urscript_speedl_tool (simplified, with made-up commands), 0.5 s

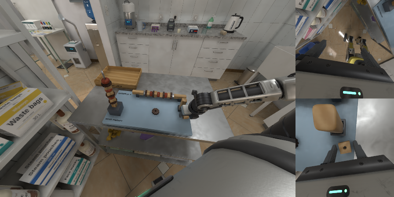R 228 502 338, -2 95 31, 100 0 9, 51. L -358 123 33, 0 100 0, 90 0 44, 110. Head -26 47. Camera 544, 0 73 69, 100 0 0

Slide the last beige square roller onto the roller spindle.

right: speedl(in_tool([-0.001, 0.000, 0.000, 0.00, 0.00, 0.00]), a=5)
right: rq_move(205)
left: speedl(in_tool([0.000, 0.000, 0.000, 0.00, 0.00, 0.00]), a=5)
left: rq_move(0)
set_head([0.00, 0.00])
